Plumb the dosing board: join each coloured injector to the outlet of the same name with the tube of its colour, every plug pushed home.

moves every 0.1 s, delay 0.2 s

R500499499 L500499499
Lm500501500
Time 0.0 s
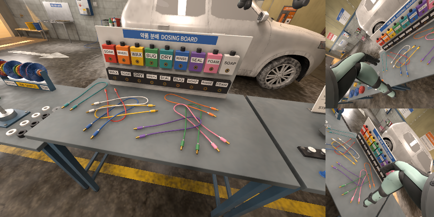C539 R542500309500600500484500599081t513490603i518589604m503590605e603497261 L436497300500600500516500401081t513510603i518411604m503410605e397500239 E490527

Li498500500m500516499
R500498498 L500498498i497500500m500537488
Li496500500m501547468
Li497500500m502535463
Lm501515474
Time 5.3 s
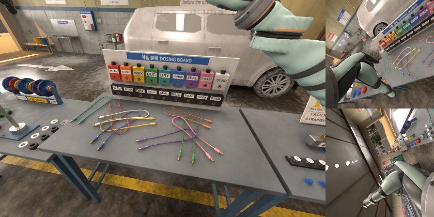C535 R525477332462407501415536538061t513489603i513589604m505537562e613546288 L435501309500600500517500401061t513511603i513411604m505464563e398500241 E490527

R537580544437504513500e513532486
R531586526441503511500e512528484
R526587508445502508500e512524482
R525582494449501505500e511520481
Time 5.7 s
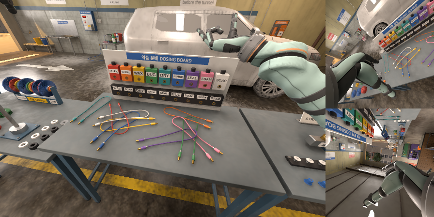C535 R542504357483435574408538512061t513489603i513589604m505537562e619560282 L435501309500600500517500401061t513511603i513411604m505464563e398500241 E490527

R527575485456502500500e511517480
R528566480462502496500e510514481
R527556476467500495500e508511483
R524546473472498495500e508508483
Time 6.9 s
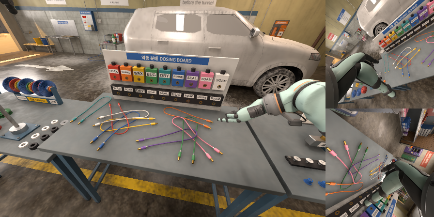C535 R569574338488559580410527466061t513489603i513589604m505537562e630575261 L435501309500600500517500401061t513511603i513411604m505464563e398500241 E490527

hold
hold
hold
R499497498
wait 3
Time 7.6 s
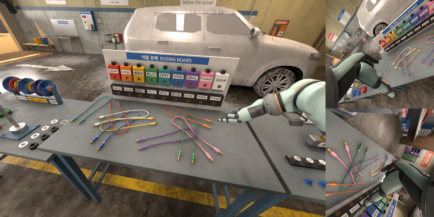C535 R569574338488559580410527466061t513489603i513589604m505537562e630575261 L435500309500600500517500401061t513511603i513411604m505464563e398500241 E490527

E504507
E515528
E529554
E538570
E535563
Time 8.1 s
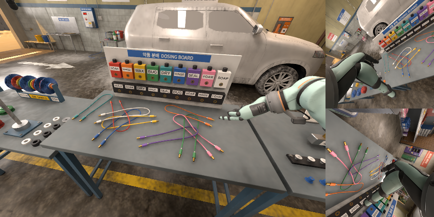C536 R570573337489559580410527467061t513489603i513589604m505537562e630574260 L436500309500600500516500401061t513511603i513411604m505464563e398500242 E491528

hold
hold
hold
hold
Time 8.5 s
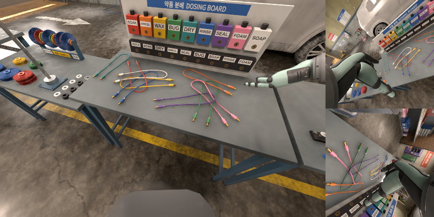C552 R586567328501559580406527481061t513489603i513589604m505537562e634568242 L449494321500600500501500400061t513511603i513411604m505464563e402493260 E499544

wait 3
E495500
E476497
E445492
E411486
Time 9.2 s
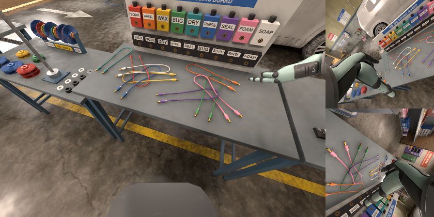C554 R587566327501559580405527482061t513489603i513589604m505537562e634568241 L450493321500600500500500400061t513511603i513411604m505464563e402493261 E500545

E383482
E366479
E363479
E374480
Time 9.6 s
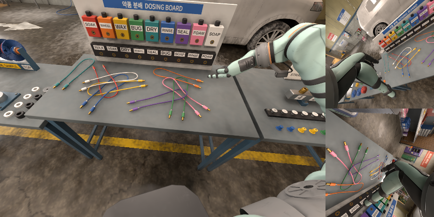C550 R551568348476559577416527453061t513489603i513589604m505537562e623569282 L423494300500600500531500405061t513511603i513411604m505464563e396494227 E481542

E397484
E431489
hold
hold
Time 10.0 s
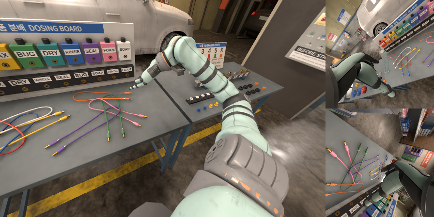C543 R487570356442559556449527418061t513489603i513589604m505537562e582571332 L398497252500600500573500432061t513511603i513411604m505464563e410497175 E452538

hold
hold
hold
hold
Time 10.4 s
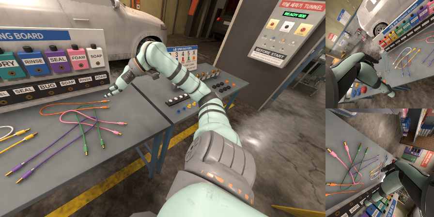C540 R464571351433559544465527410061t513489603i513589604m505537562e562572345 L395498232500600500584500446061t513511603i513411604m505464563e420498159 E442536

hold
E509502
E533505
E565510
E598515
E623519
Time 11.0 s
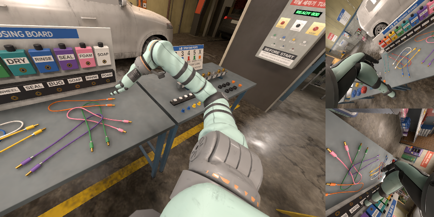C541 R469571353435559547461527412061t513489603i513589604m505537562e567572342 L395498237500600500582500443061t513511603i513411604m505464563e418497163 E444536

E637522
E636521
E621519
E594515
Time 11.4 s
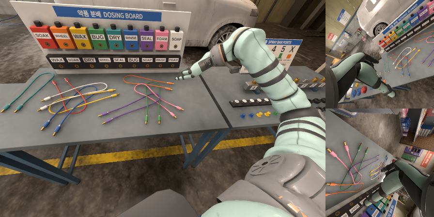C549 R541568352470559575420527446061t513489603i513589604m505537562e618569291 L417495293500600500539500408061t513511603i513411604m505464563e397494218 E476541

E558509
hold
hold
hold
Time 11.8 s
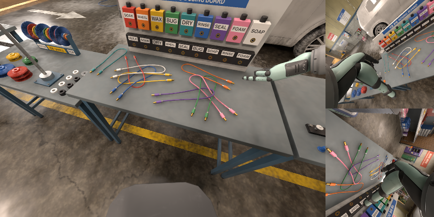C553 R584566330499559580406527479061t513489603i513589604m505537562e634568246 L447493319500600500503500400061t513511603i513411604m505464563e401493258 E498545

hold
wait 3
B505503496
B514510487
B524517478
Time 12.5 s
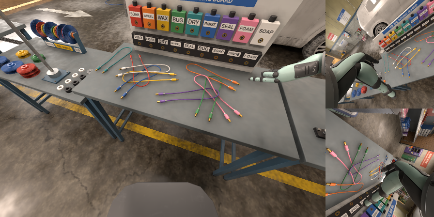C554 R587566327502559580405527482061t513489603i513589604m505537562e634568241 L450493322500600500500500400061t513511603i513411604m505464563e402493261 E500545

B533523470
B541529463
B547533458
B551534455
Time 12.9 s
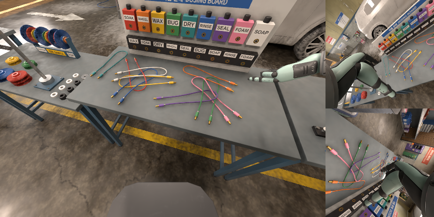C553 R587566328502559581405527482061t513489603i513589604m505537562e633568243 L450493322500600500500500400061t513511603i513411604m505464563e401493263 E500545

B552534454
B550534454
B546532458
B541528463
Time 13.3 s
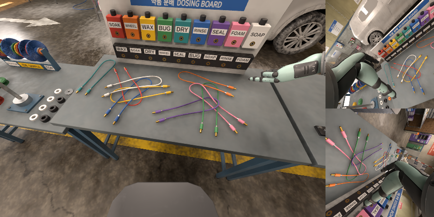C554 R588566327502559580405527482061t513489603i513589604m505537562e635568241 L450493322500600500500500400061t513511603i513411604m505464563e403493262 E500545

B534523470
B524517478
B514510487
hold
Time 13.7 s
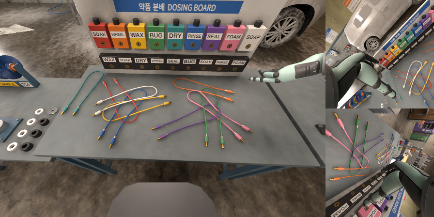C554 R588566326502559580405527482061t513489603i513589604m505537562e635567240 L450493321500600499500499400061t513511603i513411604m505464563e403493260 E500545

hold
hold
hold
hold
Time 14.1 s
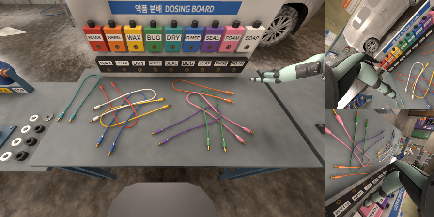C554 R587566326502559580405527482061t513489603i513589604m505537562e635567240 L450493321500600500500500400061t513511603i513411604m505464563e402493260 E500545

hold
hold
hold
hold
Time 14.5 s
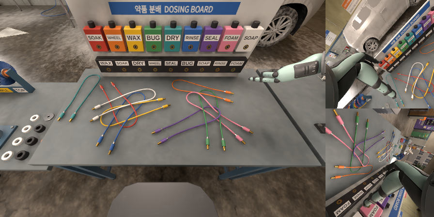C554 R587566327502559580405527482061t513489603i513589604m505537562e634568241 L450493322500600500500500400061t513511603i513411604m505464563e402493261 E500545

hold
R497505507500504500500t500504501i500496501 L496509501499503502500t500496501i500504501
R495512514500509500500t500505501 L493521504499507504500t500495501
R493515517500516500500t500505501i500495501 L490527505498512508500t500495501i500505501
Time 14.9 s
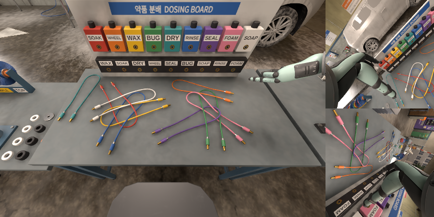C554 R587566327502559581405527482061t513489603i513589604m505537562e634568241 L450493321500600500500500400061t513511603i513411604m505464563e402493261 E500545

R492515517500522500500t500506499i500493497 L490529504498517511500t500494499i499503499
R493514517500525500500t500506497i500494496e495500516 L490530503498519512500t500494497
R493515517500525500500t500506495i500495494 L491530502499519513500t500494495
R493515517501524500500t500504494i500496494 L491530502500519513500t500496494i500503494
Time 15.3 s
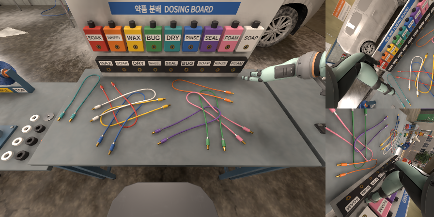C554 R586572333516560578404527500053t513495604i513583605m505537562e633568245 L447503323490600498486497401051t513505604i513419606m505464563e397499263 E500545

R493515518501524500500t500504493i500496494 L491530503500519513500t499496494i500504494
R493515519500525500500t500505493i500496494 L491530503501519513500t499495493i500503494
R494515519500525500500t500506493i500496494e478516535 L491531503503518512500t500494493i500503494
R494515519500525500500t500505495i500495496e474518535 L491531502504519512500t500495495i500504494
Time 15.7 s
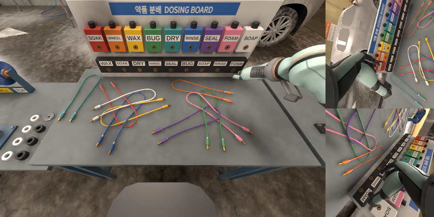C554 R584581342547560565412527539040t513503598i513574597m505537562e629570255 L442519326468595504456489411041t513497598i513424601m505464563e391507265 E500545

R493515519500525500500t500505497i500495498e471517534 L491531502504519512500t500496497i500504494
R494514519501525499500t500505499i500496500 L491530502505519511500t500495499i500505496
R495515518501525499500t500505500i500495500 L490531502506519511500i501505498
R495516518500525500500t500505500i500495500 L490531501507519511500t501495500i501505500
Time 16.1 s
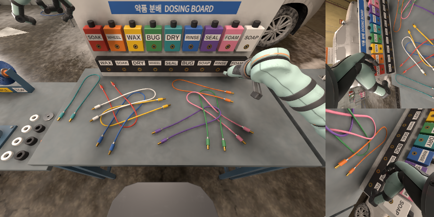C554 R583588350567560543432527568030t513510591i513568591m505537562e619576269 L438532327454587521435483426032t513490591i513429593m505464563e385515263 E500545

R496517518500525500500i501495500 L490531501508519510500t501496500i501505500
R497518517501525500500i501495500 L490531502508519509500i500505500
R498519516501525500500t501502500i501495500 L490530502509519509500i500505500
R500520514500525500500i500495500 L490529501509517508500t500499500i500505500
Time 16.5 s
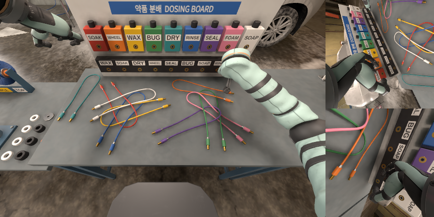C554 R581595357578560518459527587022t513515591i514563591m505537562e605582281 L434545329450577541421479443024t513486591i514434592m505464563e379523257 E500545

R503521510500524499500t500503500i500495500 L491527501508515506500t500499500i500505500
R505520506500521499500t500504500i500495500 L492524502506511504500t501498500i501505500
R506519503500517500500t500504500i500495500 L494520502503505502500t501496500i501505500
R507517500500510500500t501504500i501495500 L497511500t501496500i501505500
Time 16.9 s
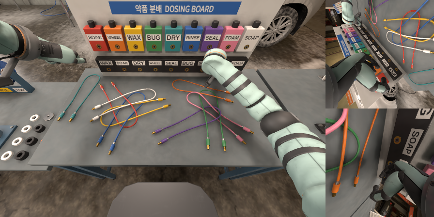C554 R581605364579559485498527596016t514518591i514556592m505537562e589584289 L430560332457562565410474465018t513483591i514441592m505464563e374527247 E500545

R508515497500504500500t501504500i501495500 L500502499500501500500t500496500i500505500
R505508496t501504500i501496500 Lt500496500i500505500
R502501498t500504500i500497500 Li500505500
Rt500504500 Lt500496500
